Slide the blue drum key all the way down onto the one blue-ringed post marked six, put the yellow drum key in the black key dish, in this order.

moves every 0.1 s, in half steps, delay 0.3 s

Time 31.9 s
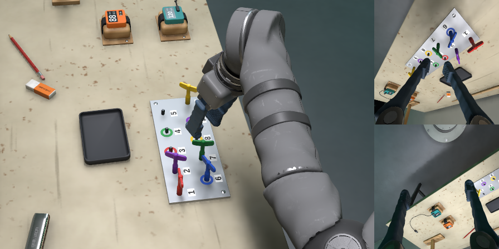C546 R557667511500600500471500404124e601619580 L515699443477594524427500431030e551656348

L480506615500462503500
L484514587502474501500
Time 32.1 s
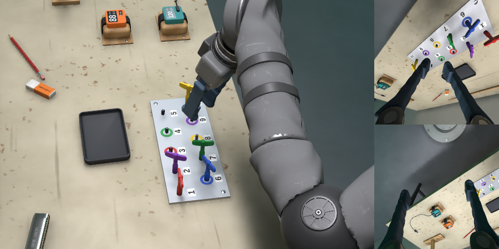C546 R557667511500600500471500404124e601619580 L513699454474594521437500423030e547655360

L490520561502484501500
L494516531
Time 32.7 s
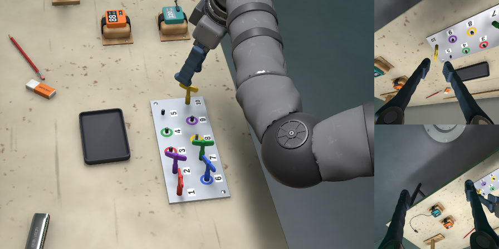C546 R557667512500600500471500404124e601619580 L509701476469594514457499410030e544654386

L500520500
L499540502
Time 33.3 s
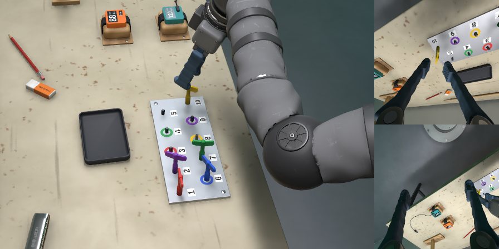C546 R557667511500600500471500404124e602619580 L509705477469594514458500409030e545655386

L500522500
L500512500
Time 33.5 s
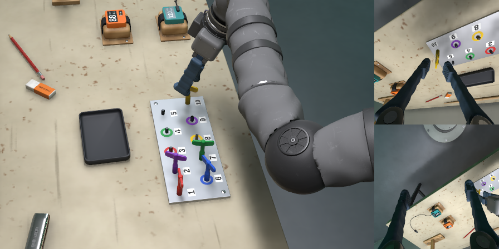C546 R557667511500600500471500404124e602619580 L509709477469594514457500410030e546657386

hold
L500502500500498500470
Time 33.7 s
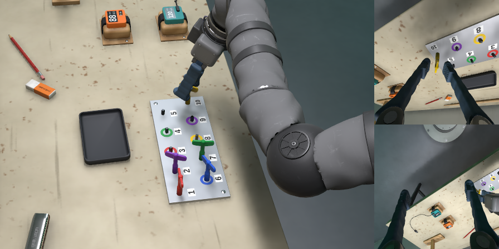C546 R557667512500600500471500404124e602619580 L509712477469594514457500409030e546659386

hold
hold
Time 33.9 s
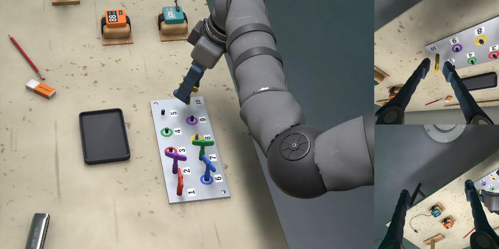C546 R557667511500600500471500404124e602619580 L509713477469594514457500410030e547660386

hold
hold
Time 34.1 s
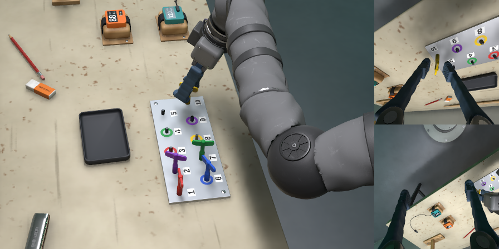C546 R557667511500600500471500404124e602619580 L509713477469594514458500409030e547660386

hold
hold
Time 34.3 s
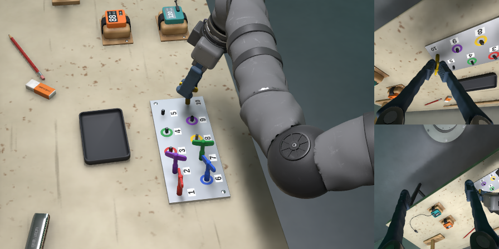C546 R557667512500600500471500404124e602619580 L509713477469594514458500409006e547660387

hold
L500488500
L500476500
L500460500
L495452496
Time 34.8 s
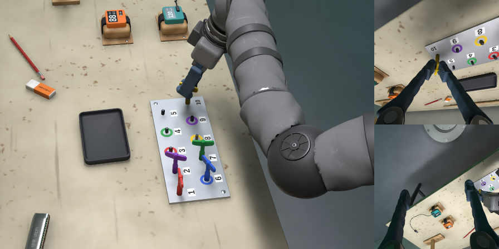C546 R557667511500600500471500404124e602619580 L509713477469594514458500409006e547660387

L474444484
L449444467
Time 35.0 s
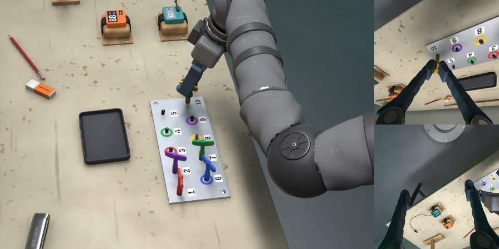C546 R557667511500600500471500404124e602619580 L509712477469594514458500409006e547659387

L417456450
L397474436
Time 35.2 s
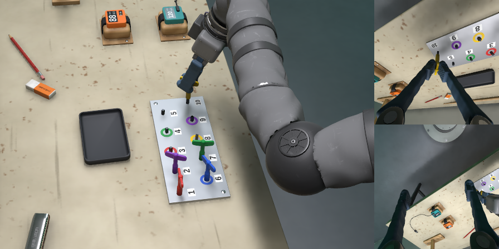C546 R557667511500600500471500404124e602619580 L509708477469594514458500409006e546658386

L382488427
L378496426
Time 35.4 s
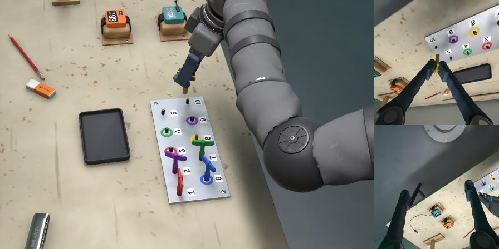C546 R557667512500600500471500404124e602619580 L506704475469594514458500409006e544655385

L377502423500500503500
L384506428
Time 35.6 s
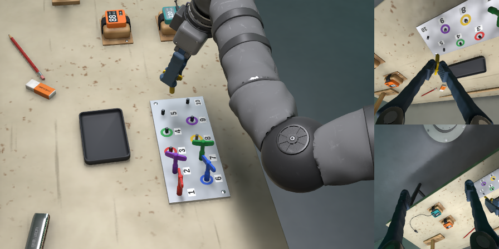C546 R557667512500600500471500404124e602619580 L498701470469594514458500409006e543653383

L399518438
L419528451
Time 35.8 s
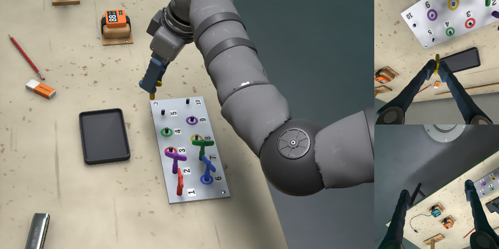C546 R557667512500600500471500404124e602619580 L489700465470594514458500409006e543651380

L448536469
L472536483
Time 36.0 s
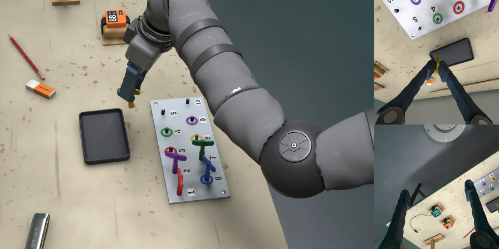C546 R557667512500600500471500404124e602619580 L479701459470594514458500409006e543650379

L489526494
hold
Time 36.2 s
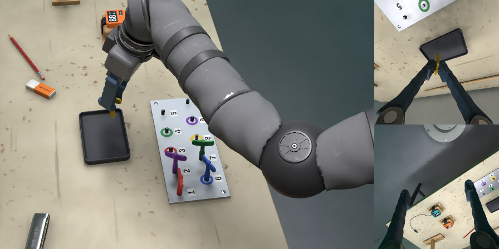C546 R557667511500600500471500404124e602619580 L472702454469594514458500409006e542650379

hold
hold
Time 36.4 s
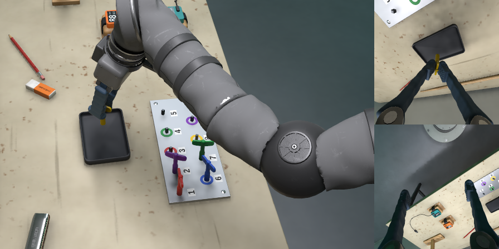C546 R557667511500600500471500404124e602619580 L469705452469594514458500409006e543651379

hold
L500514500
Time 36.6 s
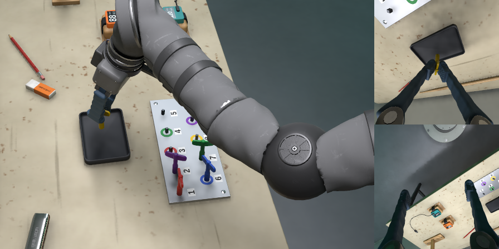C546 R557667511500600500471500404124e602619580 L468707452469594514458500409006e543652379

L500528500
L500534500
L502530501
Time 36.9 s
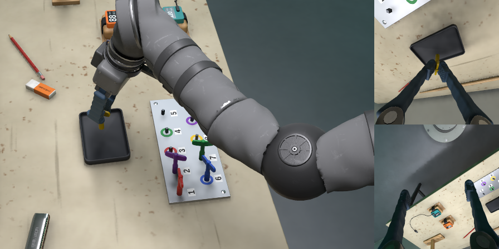C546 R557667511500600500471500404124e602619580 L468707452468594514458500409006e543652379

L500522500500500500500
L500518500501500498524
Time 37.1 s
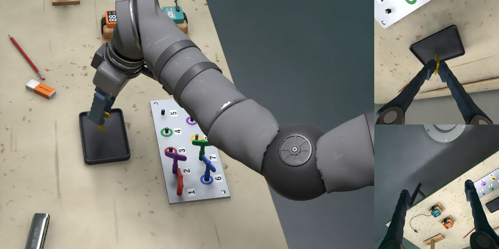C546 R557667511500600500471500404124e602619580 L468709452469594514458500409006e543652380

hold
hold
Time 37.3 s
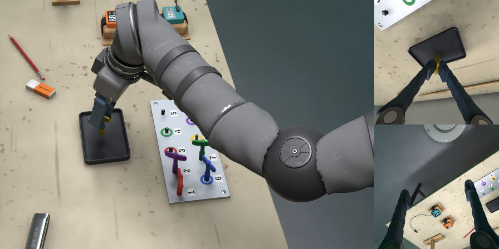C546 R557667511500600500471500404124e602619580 L468711452469594514458500409006e544653380

hold
hold
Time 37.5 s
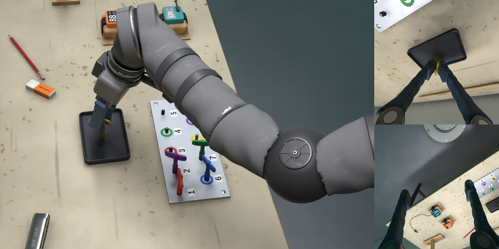C546 R557667511500600500471500404124e602619580 L468713452469594514458500409006e544654380

hold
L500478500
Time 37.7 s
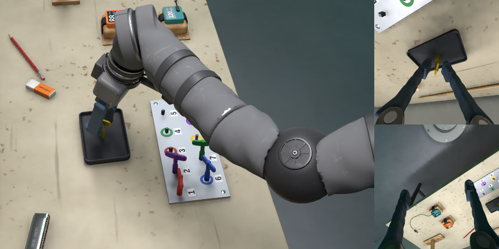C546 R557667511500600500471500404124e602619580 L468714452469594515458500409030e544654380

L500452500500500500540
L504420498500500500540
L511400496498500499540
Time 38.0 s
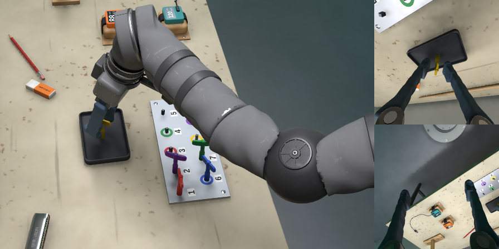C546 R557667511500600500471500404124e602619580 L468714452469594515458500409030e544654380

L528388487498500499540
L546388480498500499540
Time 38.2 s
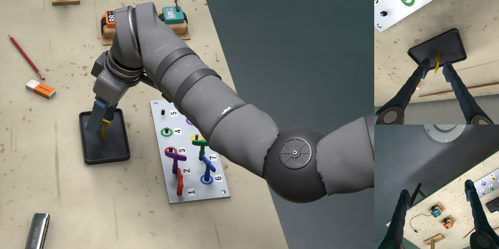C546 R557667512500600500471500404124e602619580 L468711452469594515458500409030e544653380

L557398474500500500540
L561416472500500500540
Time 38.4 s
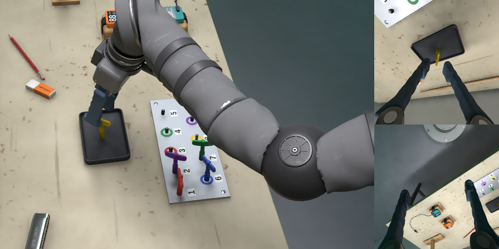C546 R557667511500600500471500404124e602619580 L469704452469594515458500409032e543651379

L553434475498500499538
L543454481
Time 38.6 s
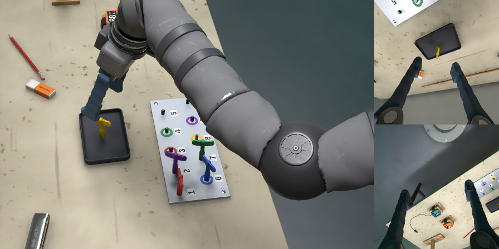C546 R557667512500600500471500404124e602619580 L472695451469594514458500409070e542647376

L527474488
hold
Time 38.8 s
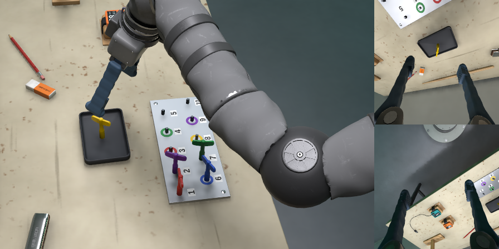C546 R557667512500600500471500404124e602619580 L477687449468594515458500409110e541645371

L504496498
hold
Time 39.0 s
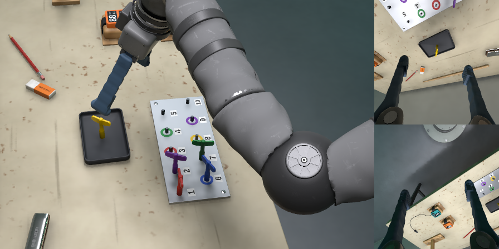C546 R557667511500600500471500404124e602619580 L481683447468594514458500409124e541643367

hold
hold
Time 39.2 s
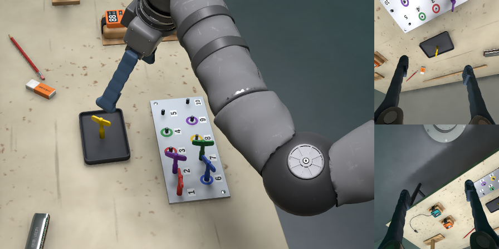C546 R557667512500600500471500404124e602619580 L482681446469594514458500409124e541642366

hold
hold
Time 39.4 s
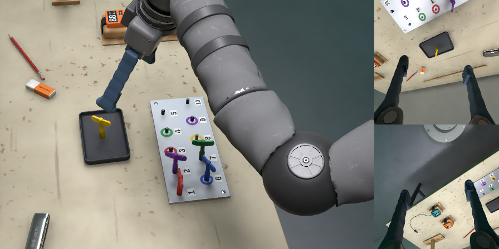C546 R557667511500600500471500404124e602619580 L482681446469594514458500409124e541642366

hold
hold
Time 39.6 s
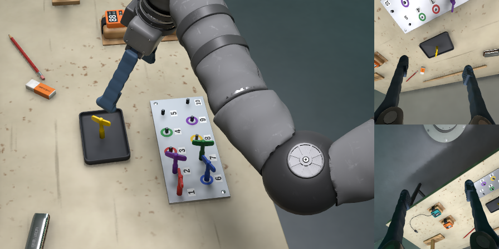C546 R557667511500600500471500404124e602619580 L482681446469594514458500409124e541642367

hold
hold
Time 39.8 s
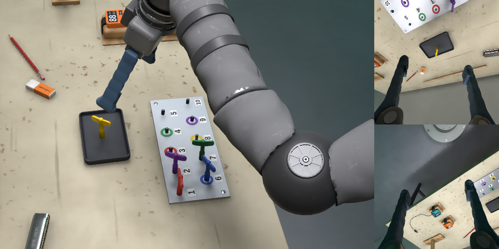C546 R557667511500600500471500404124e602619580 L482681446469594514458500409124e541642367

hold
hold
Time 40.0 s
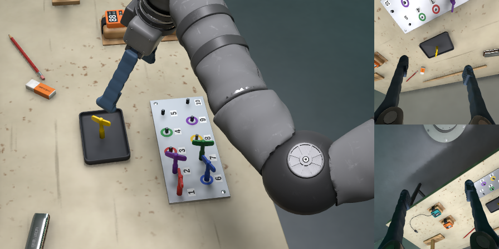C546 R557667511500600500471500404124e602619580 L482681446469594514458500409124e541642367

hold
hold
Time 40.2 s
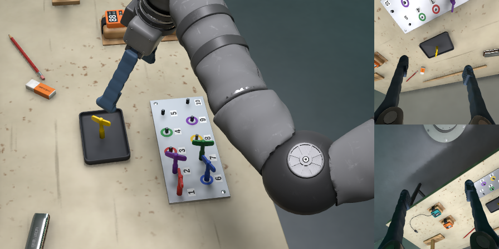C546 R557667511500600500471500404124e602619580 L482681446469594514458500409124e541642367

done
